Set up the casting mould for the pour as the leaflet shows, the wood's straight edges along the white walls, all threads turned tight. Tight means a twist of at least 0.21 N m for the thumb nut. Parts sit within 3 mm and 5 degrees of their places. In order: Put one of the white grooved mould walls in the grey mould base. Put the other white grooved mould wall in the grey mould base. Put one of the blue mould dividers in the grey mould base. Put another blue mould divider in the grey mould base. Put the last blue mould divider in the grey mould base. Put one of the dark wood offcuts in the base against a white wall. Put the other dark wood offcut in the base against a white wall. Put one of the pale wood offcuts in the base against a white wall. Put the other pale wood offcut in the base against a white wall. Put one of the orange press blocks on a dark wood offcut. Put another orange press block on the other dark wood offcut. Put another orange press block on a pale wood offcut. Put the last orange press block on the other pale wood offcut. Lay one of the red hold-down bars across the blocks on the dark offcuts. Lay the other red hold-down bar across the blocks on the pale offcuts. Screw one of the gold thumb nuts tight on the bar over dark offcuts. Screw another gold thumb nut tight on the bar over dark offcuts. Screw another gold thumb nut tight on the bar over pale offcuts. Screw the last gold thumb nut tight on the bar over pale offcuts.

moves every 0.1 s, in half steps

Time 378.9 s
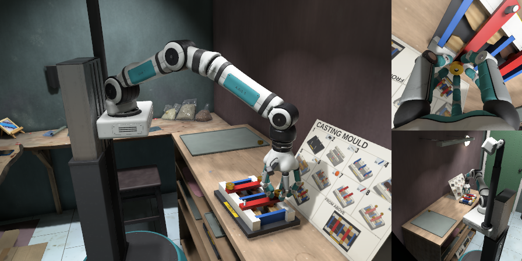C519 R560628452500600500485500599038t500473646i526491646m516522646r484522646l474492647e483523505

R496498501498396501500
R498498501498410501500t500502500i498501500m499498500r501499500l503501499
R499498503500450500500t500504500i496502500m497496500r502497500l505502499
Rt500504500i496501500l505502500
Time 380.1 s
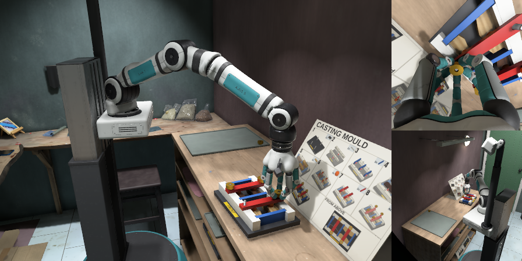C519 R560628452500600500482500598025t500479646i519493646m512516646r489517646l480494646e483523505

R498496501500606500500t500511495i486505492m490488492r508488492l515504492
R499496503500604500500
R499496503500604500500l515503492
R496496501502606499500i486506493
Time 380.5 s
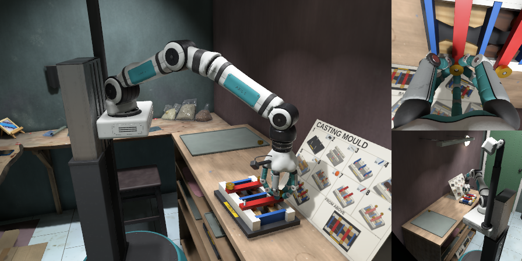C519 R560628452500600500558500581025t500479646i519494646m512516646r488516646l481494646e484523506

R496496501502606499500
R496496501500604500500
R497496503500604500500
R499496503500606500500
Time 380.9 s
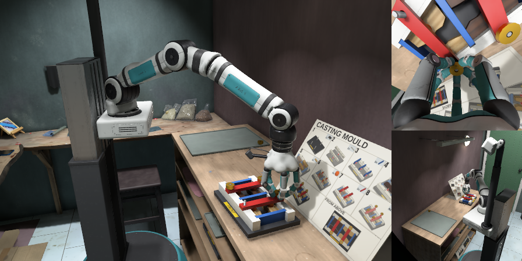C519 R560628452500600500599500515025t500480646i519494646m511516646r488517646l480494646e483523505

R498496501500606500500
R496496501500604500500
R496496501499604498500
R496496501499604498500
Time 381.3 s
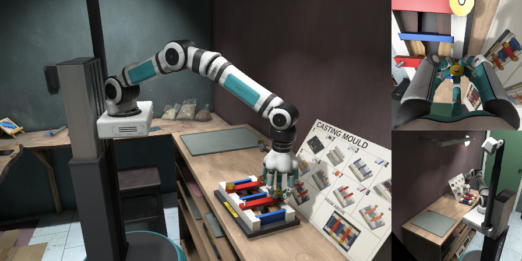C519 R560628452500600500580500440025t500480646i519495646m511516646r488517646l481494646e484523505

R497496503502606499500
R497496503502606499500m491489492r510488492
R497496503500604500500
R497496503500604500500
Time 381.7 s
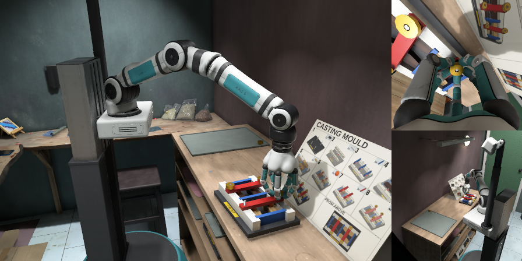C519 R560628452500600500522500402025t500480646i519495646m512516646r489517646l481495646e483523505

R497496503500606500500t500510495m489488492
R496494501500606500500
R497494503500604500500
R497496503500604500500
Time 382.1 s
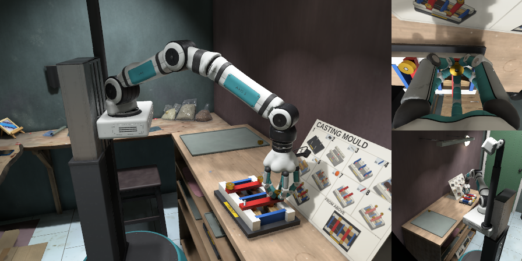C519 R560628452500600500437500422025t500480646i519495647m512517646r489517646l481495646e484523505

R497494503500604500500
R497494503500606500500
R497494503499606498500
R497494503499604498500
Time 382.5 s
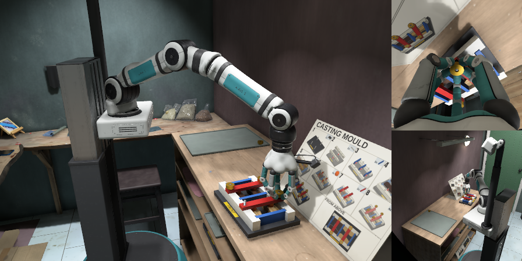C519 R560628452500600500402500481025t500480646i519495647m512516646r489517646l481494646e483523506

R497494503500604500500t500510495i487504493m490489493r508489493l512504494
R499494503500574500500t500504498i494502497m496495497r504495497l506502497
R499494503500532500500t500500499i500501500m500501500r500501500l500501500
R497494503500508500500t500499500i501500500m500501500l500499500
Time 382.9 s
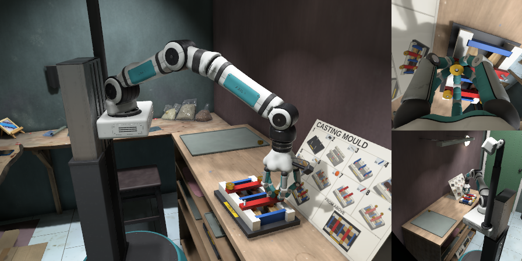C519 R560628452500600500406500534028t500478647i520494647m513517647r488518646l480495647e483523506

Rm500501500r499501500l500499500
Rt500499500i501500500l499499500
Ri501500499m501502499r499501499l498499499
R498498501t500496499i505499499m503504499r497503500l496499499
R498498501500488500500
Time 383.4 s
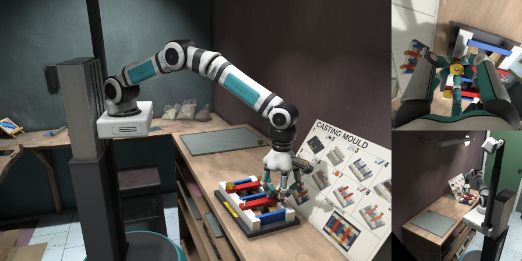C519 R560628452500600500406500533034t500475646i524493646m514520646r486520646l477493646e483523506

R498498501500448500500t500497500l497499501
R499498503500410500500i501499501m501501501r498501501l498499501
R499498503500396500500i500499500
R496498501500396500500
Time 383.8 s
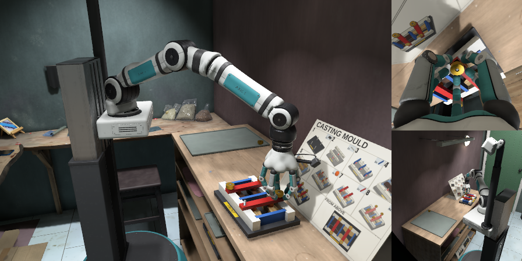C519 R560628452500600500405500468038t500473646i526492647m516522647r484521647l475492647e484523506

R496498501500396500500
R498496501500396500500
R499496503500396500500
R499498503500394500500
